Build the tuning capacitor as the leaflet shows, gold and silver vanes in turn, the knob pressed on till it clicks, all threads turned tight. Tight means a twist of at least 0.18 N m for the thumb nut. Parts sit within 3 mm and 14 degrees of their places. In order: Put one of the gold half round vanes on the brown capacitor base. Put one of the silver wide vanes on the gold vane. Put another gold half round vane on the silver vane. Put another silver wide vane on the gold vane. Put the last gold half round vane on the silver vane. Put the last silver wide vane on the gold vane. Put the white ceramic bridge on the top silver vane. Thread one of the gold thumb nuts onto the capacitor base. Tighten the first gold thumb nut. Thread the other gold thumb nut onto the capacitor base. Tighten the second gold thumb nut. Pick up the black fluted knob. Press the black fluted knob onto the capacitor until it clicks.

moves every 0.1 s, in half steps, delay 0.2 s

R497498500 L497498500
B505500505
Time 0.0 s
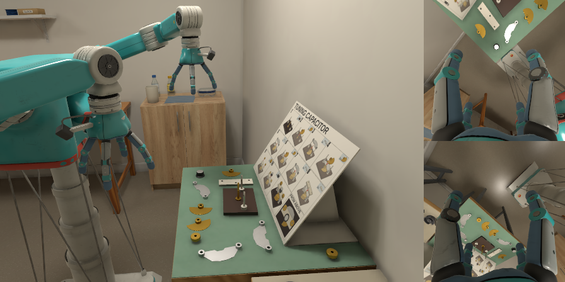C522 R444569384500600500493500600126t500427623i572500623m500572623r428500623e393528332 L481549486500600500507500400126t500573623i573500623m500427623r427500623e440509544

B517500517
B532501534
R511500504 L511502507 B544502548
B551502556
R503498500 B552502557
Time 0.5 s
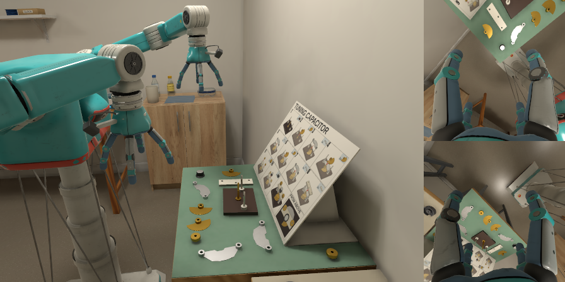C522 R454569388501600501489500599126t500427623i572500623m500572623r428500623e407528335 L486548491500600500511500401126t500573623i573500623m500427623r427500623e445509549

B547504546
B536505531
L496496498 B522507509
R489494496
R485494491
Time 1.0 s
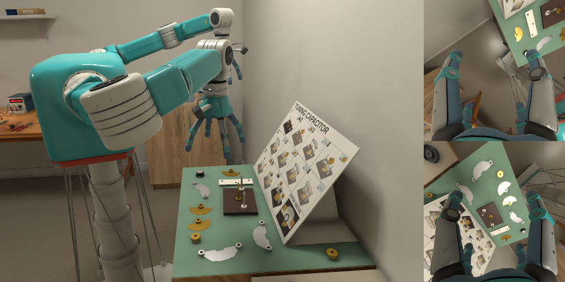C522 R498569412500600500468500595126t500427623i572500623m500572623r428500623e462528349 L507549521499600500532500405126t500573623i573500623m500427623r427500623e452509567

hold
hold
hold
hold
hold
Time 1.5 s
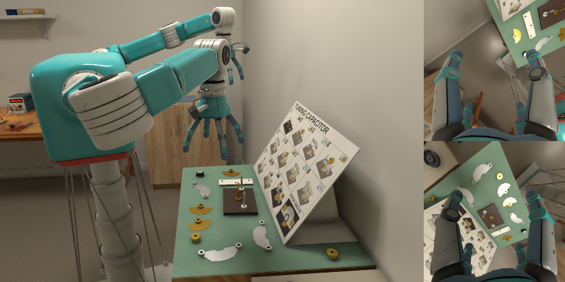C522 R497569411500600500470500595126t500427623i572500623m500572623r428500623e460528349 L509549518500600500530500405126t500573623i573500623m500427623r427500623e456509566

hold
hold
hold
R497502500 L497500500 B500500500
R497512500e497506500 L497512500e501516502
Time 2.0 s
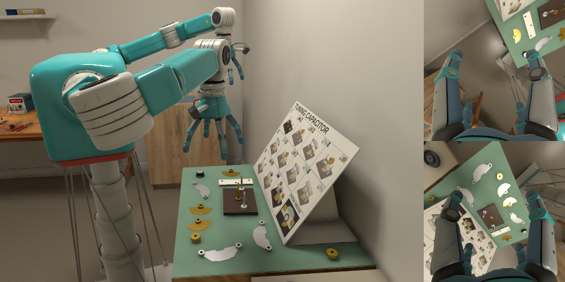C522 R497569410500600500470500595126t500427623i572500623m500572623r428500623e460528348 L509549518500600500530500405126t500573623i573500623m500427623r427500623e456509566

R497528500e496518501 L497528500e501534502
R500542500e496530501 L500544500e503548500
R502552499e497538500 L503552500e504552505
R499544498e497532500 L499546498e504546505
R497538500e497528500 L496538498e502540503
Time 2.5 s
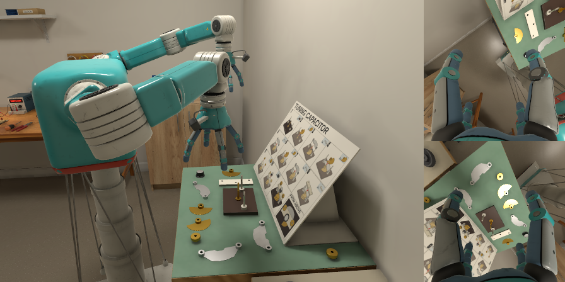C522 R496577410500600500470500595126t500427623i572500623m500572623r428500623e459531348 L509557518500600500530500405126t500573623i573500623m500427623r427500623e456515566

R497534500e498530501 L497534500e501540502
R498538501e498534501 L498538501e502542503
R500538500e498534501 L498538501e502544503
R497538500e497534500 L497536500e504544502
R497528500e497530500 L499528498e503538500
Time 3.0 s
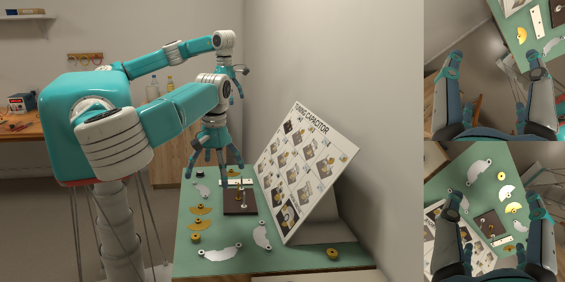C522 R497589410500600500470500595126t500427623i572500623m500572623r428500623e458540348 L509568518500600500530500405126t500573623i573500623m500427623r427500623e457527567

R499514498e496516501 L499512498e502524499
R499502498 L497500500
hold
hold
hold
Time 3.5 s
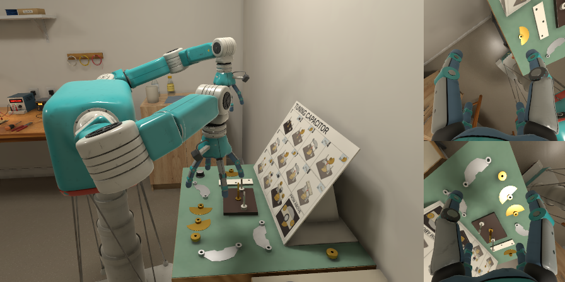C522 R496594410500600500470500595126t500427623i572500623m500572623r428500623e458546349 L509573518500600500530500405126t500573623i573500623m500427623r427500623e458535567

Rt500501500i499500500m500499500r501500500 L498500501t500499500i499500500m500501500r501500500
R496502501500490500500t500509500i491500500m500491500r509500500 L491502507t500491500i491500500m500509500r509500500
R494508502500478500500t500512500i488500500m500488500r512500500 L482504516500498500500t500488500i488500500m500512500r512500500
R491516502500458500500t500511500i489500500m500489500r511500500 L466506532500494500500t500489500i489500500m500511500r511500500
R487522503500442500500t500508499i490500499m500490499r510500499 L452510546500492500500t500492500i489500500m500511500r511500500
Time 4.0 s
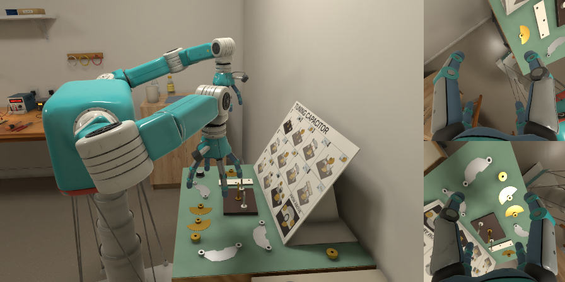C522 R496594410500600500467500595126t500430624i569500624m500569624r431500624e458546349 L508574519500600500530500405126t500570623i570500624m500430624r430500624e457535568

R484526502500432500500t500506500i489500500m500489500r511500500 L444514555500492500500t500494500i489500500m500511500r511500500
R485528504500430500500t500505500i489500500m500489500r511500500 L444514555500490500500t500495500i489500500m500511500r511500500
R486528501500430500500t500505500i488500500m500488500r512500500 L445512553500490500500t500495500i496500500m500504500r504500500
R486528501500430500500t500507500i489500500m500489500r511500500 L445512553500492500500t500494500i496500500m500504500r504500500
R484526502500430500500t500508500i488500500m500488500r512500500 L444514555500492500500t500495500i500500499m500500499r500500499
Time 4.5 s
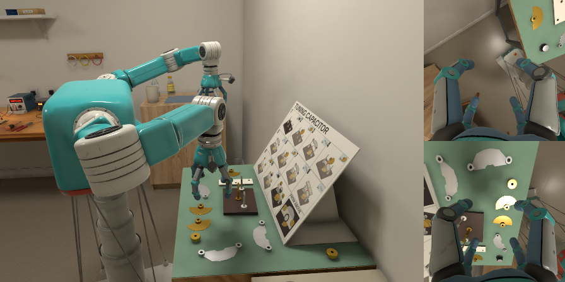C522 R493602411500600500420500561091t500445623i550500623m500550623r450500623e457547348 L495578532500600500538500407092t500555624i550500623m500450623r450500623e451537586

R485528504500430500500t500509500i488500500m500488500r512500500 L444514555501492502500t500493500i482500498m500518498r518500498
R485528504500430500500t500508500i488500500m500488500r512500500 L449512551501492502500t500500499i498500500m500502500r502500500
R487528503501430502500t500509500i489500500m500489500r511500500 L455510543498492501500t500500499i498500500m500502500r502500500
R486528501500430500500t500512500i494500500m500494500r506500500 L471506528t500499500i506500501m500494501r494500501
R484528502500430500500t500512500i495500500m500495500r505500500 L486502514500498500500
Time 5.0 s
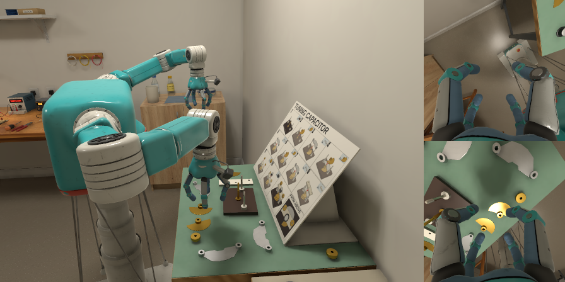C522 R489610412500600500400500499062t500458623i533500624m500533624r467500624e457550347 L481582546500600500544500410077t500548623i542500623m500458623r458500623e440539603

R484528502500430500500t500504499i497500499m500497499r503500499 L494498505
R487528503500428500500t500510496i482500493m500482493r518500493 Li501500500m500499500r499500500
R487526503500428500500t500504500i499500500m500499500r501500500
R484526502501430502500t500508498i490500496m500490496r510500496
R486526501501436502500t500517494i481500490m500481490r519500490
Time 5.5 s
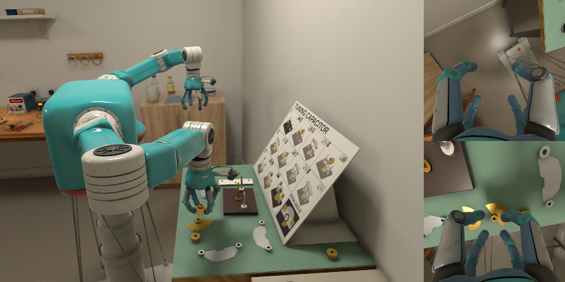C522 R486617413500600500417500444040t500470622i523500622m500523622r477500622e457554347 L478582549500600500546500411080t500546623i546500624m500454624r454500624e435540607

R488522502500444500500t500499501i507500502m500507502r493500502
R491514502500462500500i513500505m500513505r487500505
R496506501500482500500
R497500500500494500500
hold
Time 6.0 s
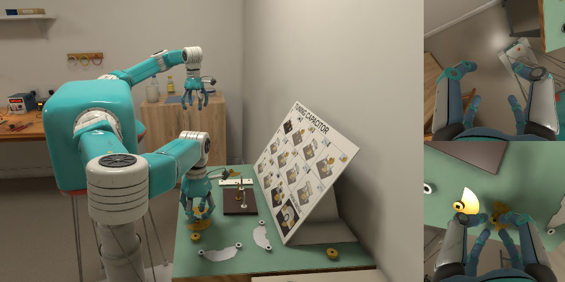C522 R483624413499600500459500409033t500475622i522500622m500522622r478500622e457559346 L478582549500600500546500411080t500546623i547500624m500453624r453500624e435540607

hold
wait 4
R499496498 L497496500
hold
hold
hold
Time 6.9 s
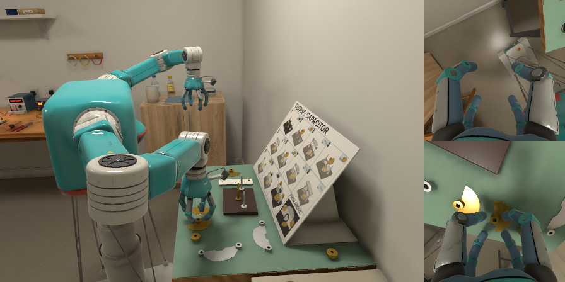C522 R483624413499600500460500408040t500473623i526500623m500526623r474500623e457559346 L478582549500600500546500411080t500546623i547500624m500453624r453500624e435540607

R500510500499498498500t500508500i492500500m500492500r508500500
R499522498t500511500i488500500m500488500r512500500
R497522500500498500500t500512500i488500500m500488500r512500500
R497514500t500505500i495500499m500495499r505500499
Rt500505498i492500497m500492497r508500497
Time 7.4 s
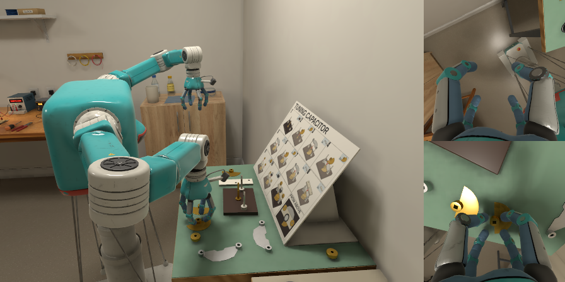C522 R483626413500600499461500408028t500480623i521500624m500521624r479500624e457561346 L477582549500600500546500411080t500546623i547500624m500453624r453500624e435540607

Rt500508496i488500494m500488494r512500494
R499500498t500511495i484500492m500484492r516500492
Rt500510495m500486492r514500492
Ri486500493
Rm500487493
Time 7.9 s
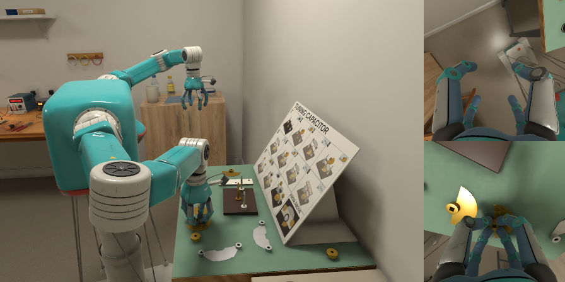C522 R483628413500600500461500408013t500486622i513500622m500513622r487500622e457562346 L477582549500600500546500411080t500546623i547500624m500453624r453500624e435540607

R500496500
R501488502t500506497i491500496m500492496r509500496
R508476507500504500500
R529460523500514500500
R551446541500524500500
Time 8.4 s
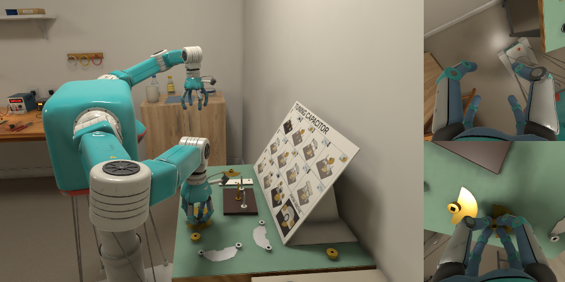C522 R483627413500600500461500408013t500486622i514500622m500513622r487500622e457562346 L478582549500600500546500411080t500546623i547500624m500453624r453500624e435540607

R570440557500532500500
R581438563499536498500
R578440563499536498500i490500495m500491496r510500495e585500568
R568446553502532499500t500508496i488500494m500489495r511500494e565464556
R546460535502522499500m500489494e540468537
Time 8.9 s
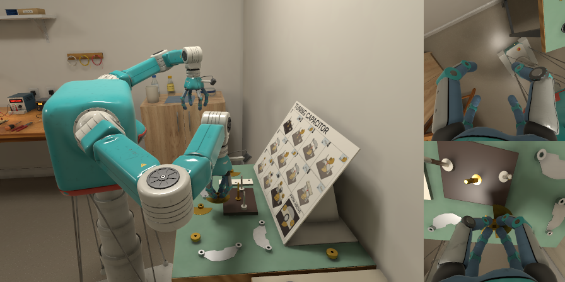C522 R500613427500600500439500421013t500486622i514500622m500513622r487500622e474572357 L478582549500600500546500411080t500546623i547500624m500453624r453500624e435540607

R523478520502512499500
R509490505t500506497i490499495m500491496r509499496
Rm500492496
R499496498499500498500i490499495r509499496
Ri490499495r509499495
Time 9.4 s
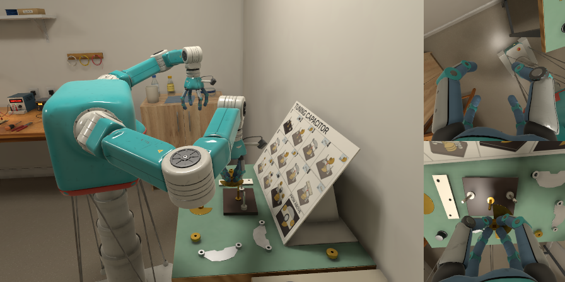C522 R509606433500600500428500431013t500486622i514500622m500513622r487500622e484567366 L478582549500600500546500411080t500546623i547500624m500453624r453500624e435540607

hold
hold
hold
R509502505500504500500
R520504509500510500500
R523506510502512499500
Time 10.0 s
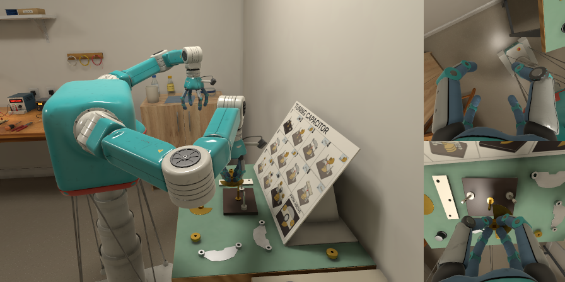C522 R509606434500600499428500431013t500486622i514500622m500513622r487500622e484566366 L478582549500600500546500411080t500546623i547500624m500453624r453500624e435540607

R521504507502510499500
R511504504
R504504502
R500510500
R499514498
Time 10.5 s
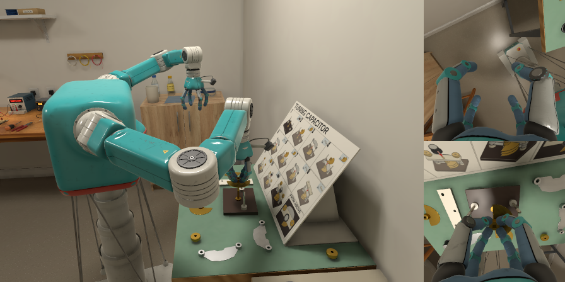C522 R514608436500600500423500437013t500486622i514500622m500513622r487500622e486568369 L478582549500600500546500411080t500546623i547500624m500453624r453500624e435540607

R497510500
hold
hold
Ri490499495r509499496
R499500498
R499514498i490499495r509499496
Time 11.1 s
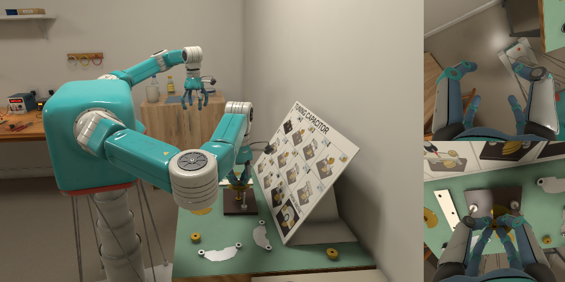C522 R514611436500600500423500437013t500486622i514500622m500513622r487500622e486570369 L478582549500600500546500411080t500546623i547500624m500453624r453500624e435540607

R499532498i490499495r509499495
R500546500i490499495r509499495
R500552500i490499495r509499495
R500538500i490499495m500491495r509499496
R499520498i490499495r509499496
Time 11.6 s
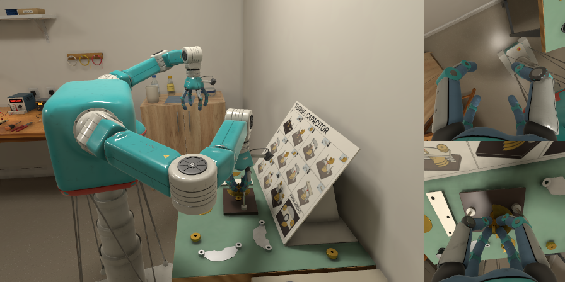C522 R514618436500600500423500437013t500486622i514500622m500513622r487500622e485573369 L478582549500600500546500411080t500546623i547500624m500453624r453500624e435540607

R500506500i490499495r509499496
Ri490499495m500490495r510499495
Ri490499495r510499495
Rt500507496i488499494m500489494r512499494
Rt500506497i490499495m500491495r509499495
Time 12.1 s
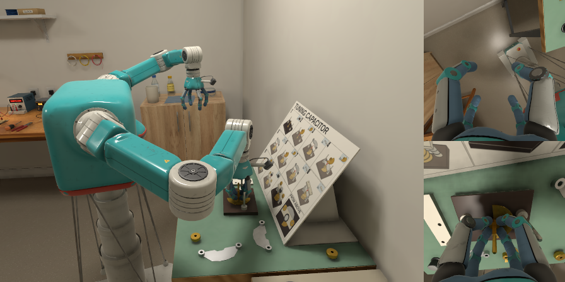C522 R514624436500600500423500437013t500486622i513500622m500513622r487500622e485576369 L477582549500600500546500411080t500546623i547500624m500453624r453500624e435540607

Rt500502500i497500499m500497499r503500499
R499496498t500499500i501500500m500501500r499500500
R499494498t500498500i502500500m500502500r498500500
R500490500t500497500i503500500m500503500r497500500
R500482500t500496500i504500500m500504500r496500500
R497470500t500491500i509500500m500509500r491500500
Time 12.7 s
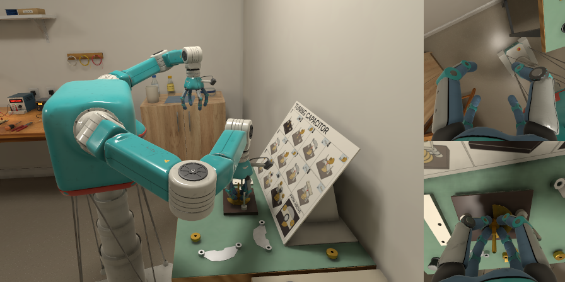C522 R514623436500600500423500437017t500485623i515500623m500515622r485500622e485575369 L478582549500600500546500411080t500546623i547500624m500453624r453500624e435540607

R497452500
R498436497500502500500i507500501m500507501r494500501
R489430486500510500500r496500501
R480432468500524500500t500499501
R462446433500546500500
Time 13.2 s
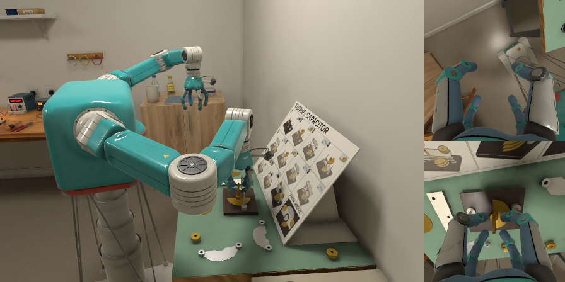C522 R514616436500600500422501437033t500476623i523500622m500523622r477500622e485571369 L478582549500600500546500411080t500546623i547500624m500453624r453500624e435540607

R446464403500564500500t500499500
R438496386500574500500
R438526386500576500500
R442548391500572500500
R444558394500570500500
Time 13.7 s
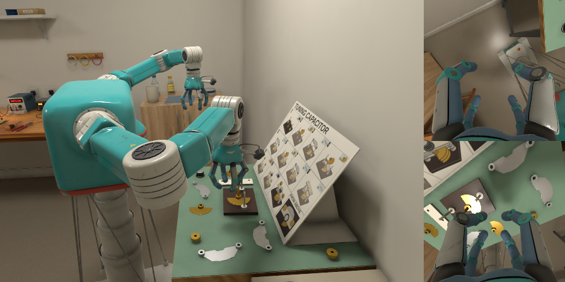C522 R504604416501600500402501478038t500474623i525500623m500525623r474500623e467555352 L478582549500600500546500411080t500546623i547500624m500453624r453500624e435540607

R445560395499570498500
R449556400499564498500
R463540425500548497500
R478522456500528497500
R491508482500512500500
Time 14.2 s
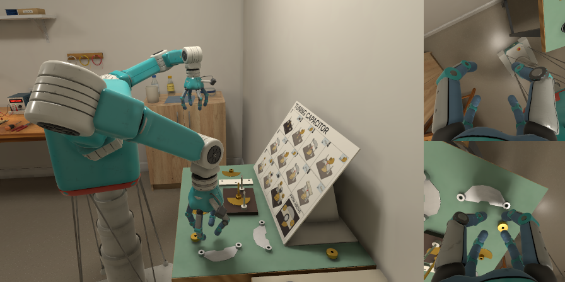C522 R489619388500600500409500542038t500474623i525500623m500525623r474500623e441523353 L477582549500600500546500411080t500546623i547500624m500453624r453500624e435540607

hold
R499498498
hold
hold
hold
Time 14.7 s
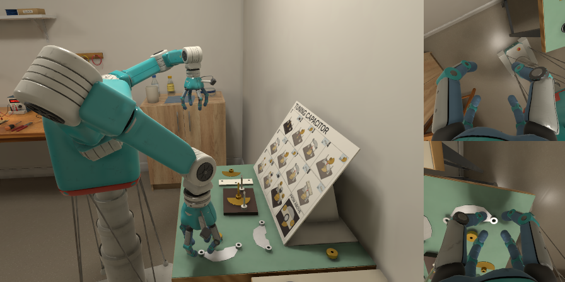C522 R486623382500600500415500553038t500474623i525500623m500525623r474500623e439520354 L478582549500600500546500411080t500546623i547500624m500453624r453500624e435540607

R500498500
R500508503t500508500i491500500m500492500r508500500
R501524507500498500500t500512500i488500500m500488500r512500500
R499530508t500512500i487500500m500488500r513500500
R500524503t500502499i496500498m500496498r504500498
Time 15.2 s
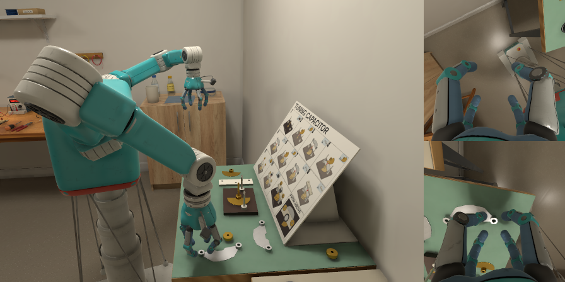C522 R486623382500600500415500553037t500474623i525500623m500525623r474500623e440520354 L477582549500600500546500411080t500546623i547500624m500453624r453500624e435540607

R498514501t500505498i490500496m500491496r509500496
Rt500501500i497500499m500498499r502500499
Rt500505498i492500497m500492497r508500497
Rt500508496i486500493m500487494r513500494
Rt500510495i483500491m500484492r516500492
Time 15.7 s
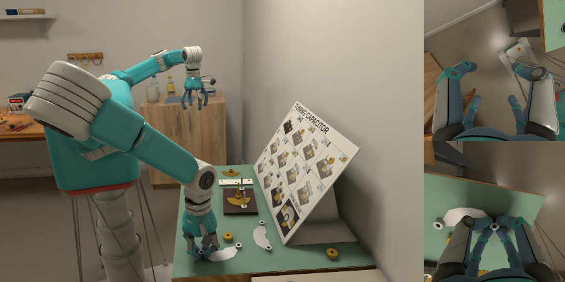C522 R486629383500600500415500552013t500487622i513500623m500514622r487500622e443525352 L477582549500600500546500411080t500546623i547500624m500453624r453500624e435540607

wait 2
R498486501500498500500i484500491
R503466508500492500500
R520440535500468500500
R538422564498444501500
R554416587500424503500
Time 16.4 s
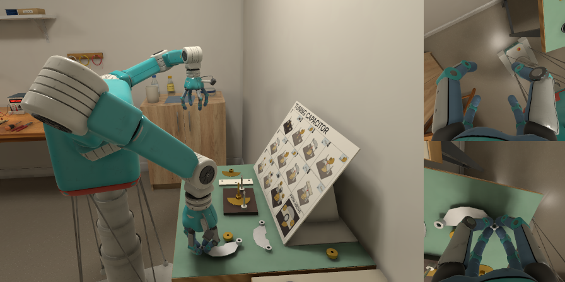C522 R487624385500600500412500548010t500488622i512500622m500512622r488500622e442523353 L477582549500600500546500411080t500546623i547500624m500453624r453500624e435540607

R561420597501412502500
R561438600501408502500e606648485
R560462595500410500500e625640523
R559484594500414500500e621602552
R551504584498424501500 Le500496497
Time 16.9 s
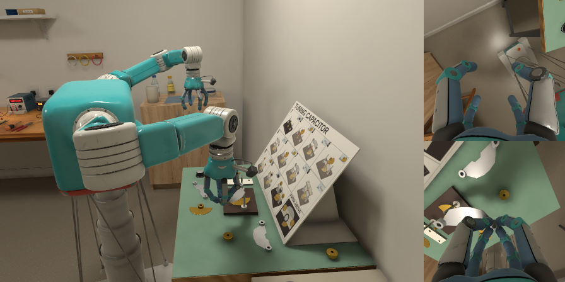C522 R500606406500600500401500484010t500488622i512500622m500512622r488500622e456545348 L477582549500600500546500411080t500546623i547500624m500453624r453500624e435540607

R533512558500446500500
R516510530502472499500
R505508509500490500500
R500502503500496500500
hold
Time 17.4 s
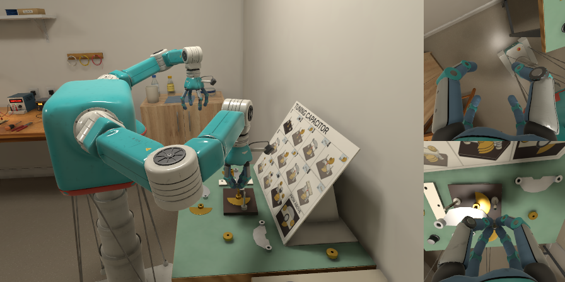C522 R512606425500600500427500431010t500488622i512500622m500512622r488500622e478563360 L477582549500600500546500411080t500546623i547500624m500453624r453500624e435539607

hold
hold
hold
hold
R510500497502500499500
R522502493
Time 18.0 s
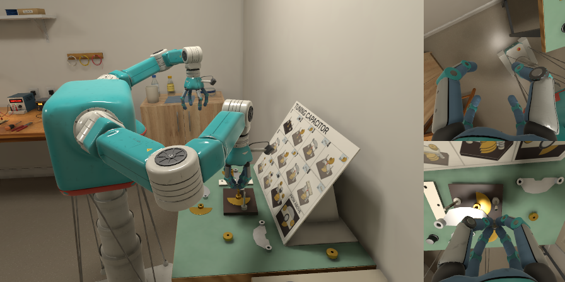C522 R512607425500600500428500431010t500488622i512500622m500512622r488500622e478563360 L478582549500600500546500411080t500546623i547500624m500453624r453500624e435539607

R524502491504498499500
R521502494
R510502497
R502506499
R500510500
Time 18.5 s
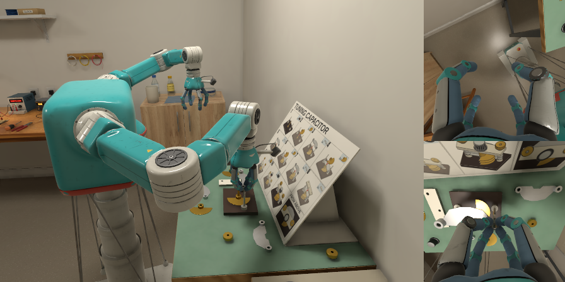C522 R517608423500600503428502430010t500488622i512500622m500512622r488500622e478564361 L478582549500600500546500411080t500546623i547500624m500453624r453500624e435539607

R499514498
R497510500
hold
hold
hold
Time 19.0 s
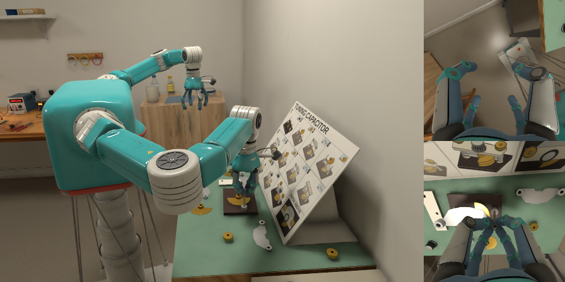C522 R517611423500600503429502430010t500488622i512500622m500512622r488500622e478565361 L477582549500600500546500411080t500546623i547500624m500453624r453500624e435539607

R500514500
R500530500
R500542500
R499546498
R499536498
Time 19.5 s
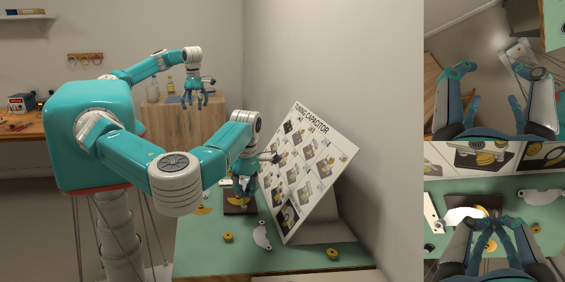C522 R517614424500600503428502430010t500488622i512500622m500512622r488500622e478567361 L477582549500600500546500411080t500546623i547500624m500453624r453500624e435539607

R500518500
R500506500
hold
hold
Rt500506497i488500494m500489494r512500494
